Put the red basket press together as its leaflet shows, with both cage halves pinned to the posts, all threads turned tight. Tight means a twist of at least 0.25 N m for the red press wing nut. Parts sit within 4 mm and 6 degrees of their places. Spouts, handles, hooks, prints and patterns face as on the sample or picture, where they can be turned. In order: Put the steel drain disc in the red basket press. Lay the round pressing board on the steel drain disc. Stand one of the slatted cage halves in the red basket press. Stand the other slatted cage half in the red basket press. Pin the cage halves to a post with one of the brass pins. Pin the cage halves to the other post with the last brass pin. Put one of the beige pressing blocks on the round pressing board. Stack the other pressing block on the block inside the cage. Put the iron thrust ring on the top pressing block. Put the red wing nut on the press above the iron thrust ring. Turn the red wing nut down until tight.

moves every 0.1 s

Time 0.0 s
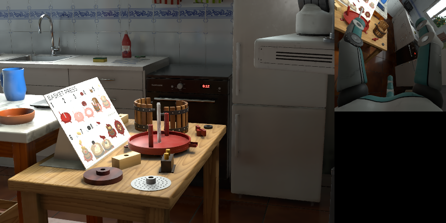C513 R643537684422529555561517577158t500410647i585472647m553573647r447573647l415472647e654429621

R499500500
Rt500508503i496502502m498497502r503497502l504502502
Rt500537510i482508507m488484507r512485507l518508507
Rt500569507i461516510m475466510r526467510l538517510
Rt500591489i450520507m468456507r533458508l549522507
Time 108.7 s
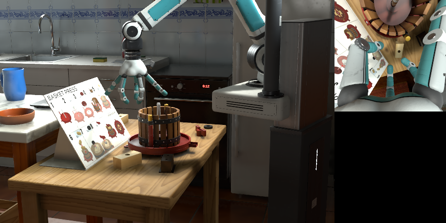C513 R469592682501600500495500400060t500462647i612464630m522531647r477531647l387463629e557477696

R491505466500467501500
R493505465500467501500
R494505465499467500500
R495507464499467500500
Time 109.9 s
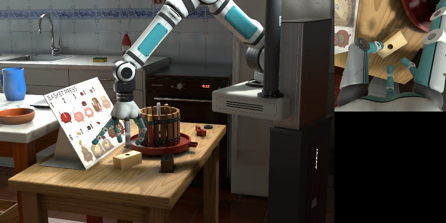C513 R464624656500600500571500429060t500462647i612464630m522531646r477531647l387463629e536493681

R502507500
hold
hold
hold
hold
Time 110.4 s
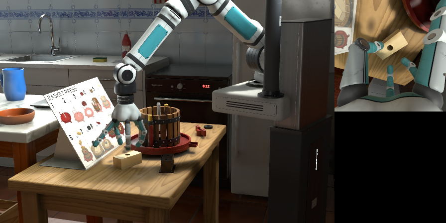C513 R464626656500600500571500429060t500462647i612464630m522531646r477531647l387463629e535494680

R501506501500499500500
R502514502
R502519502500499500500
R502520501500499500500
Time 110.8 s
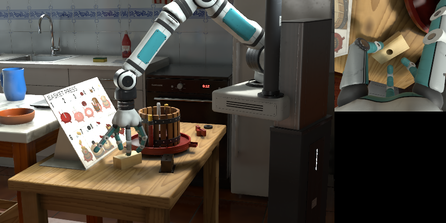C513 R465633656500600500572500430060t500462647i612464630m522531646r477531647l387463629e533497680

R501516501500499500500
R501511501
R501505500
hold
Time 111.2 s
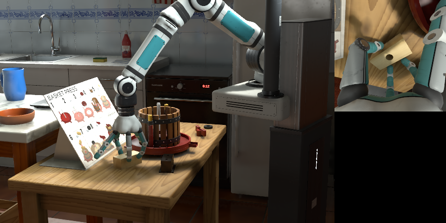C513 R465637656500600500572500431060t500462647i612464630m522531646r477531647l387463629e531500679

hold
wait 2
Rt500509500i506498494m495494502r505494502l498500498
Rm495493501r506493501
Rt500508500m490486494r510486494l499500498
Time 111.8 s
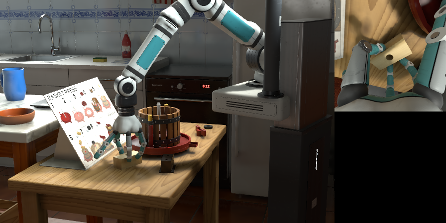C513 R465637656500600500572500431050t500468647i615463627m520527648r480527648l386463628e531500679

Rt500505499i502499498m490486493r510486493l501500500
Rt500507499m490486493r510486493l502501501
Rt500513496m492486492r509486492
Rt500518494i499500500m493485492r508485492
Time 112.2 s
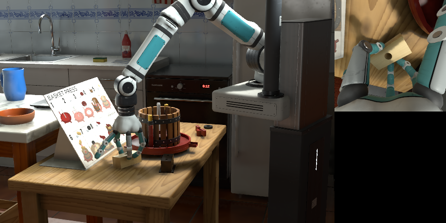C513 R465637656500600500572500431039t500465649i617462625m513520644r487520644l389464629e531500679

Rt500524490m494485491r506485491
Rt500528486i498501502m494484491r505484491
Rt500532483i497501503
hold
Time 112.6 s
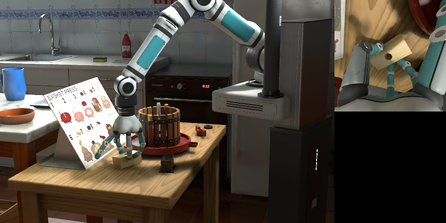C513 R465637656500600500572500431038t500467648i614463627m512520644r487520644l389464630e531500679

hold
R501494501t500508498
R501488501t500511497
R501477500500499500500t500515495
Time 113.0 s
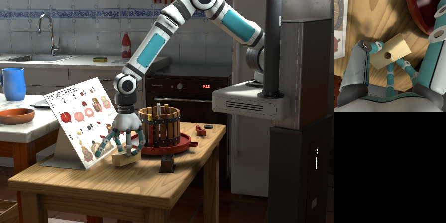C513 R465634657500600500572500431038t500462650i612463629m512517643r487517643l389464630e532499679

R501467500500498500500t500525490
R501454500500496500500t500532485
R501444500500493500500t500532484
R501438500500492500500
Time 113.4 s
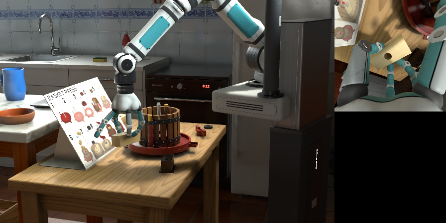C513 R465614656500600500577500437038t500465648i612463629m512520644r487519644l389464630e540490682

R502437501500492500500
R504438504500492500500
R508441510500491500500
R516453525500490500500
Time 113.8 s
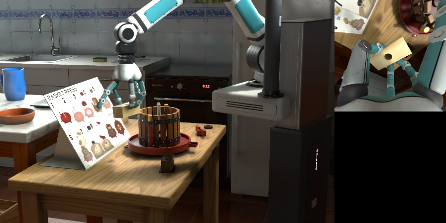C513 R467589659500600500585500447038t500466648i612463629m512520644r487520644l389464630e552480687

R526469540500490500500
R532485549500491499500
R534494552500492499500
R534499553500492500500
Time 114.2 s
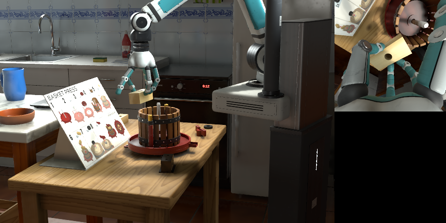C513 R480583680500600499591500459038t500466648i612463629m512520644r487520644l389464630e566473695

R534500553501492500500
R532499549501492500500
R528500542501493500500
R519506529
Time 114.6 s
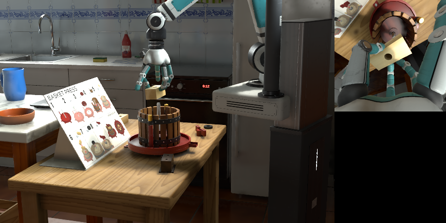C513 R491583698499600500595500468038t500466648i612463629m512520644r487520644l389464630e579469701

R511511516501498499500
R504509506
hold
hold
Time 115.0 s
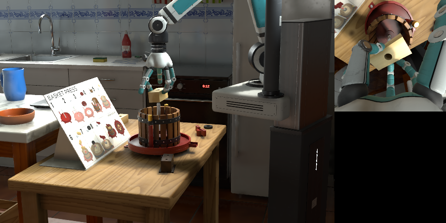C513 R493587702500600500595500470038t500466648i612463629m512520644r487520644l389464630e579469701

hold
hold
R502500500500500502500
R502501501501499504500
R503502501502499505500
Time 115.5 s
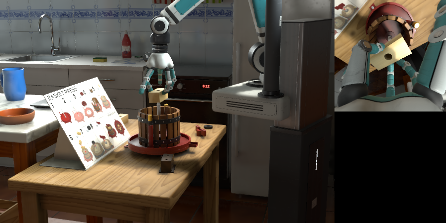C513 R493587702498600501595502470038t500466648i612463629m512520644r487520644l389464630e580469701

R502503500502499504500
R502507500501500504500
R502511501501500504500
R502518501500500501500
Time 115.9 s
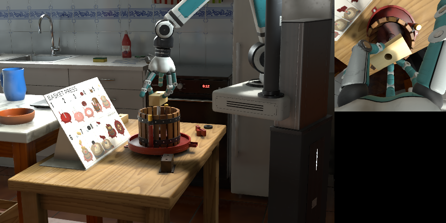C513 R494591702492600503595509471038t500466648i612463629m512520644r487520644l389464630e582469701

R501524501500500498500
R500526501499500495500
R499526501498500494500
R500526501497500493500
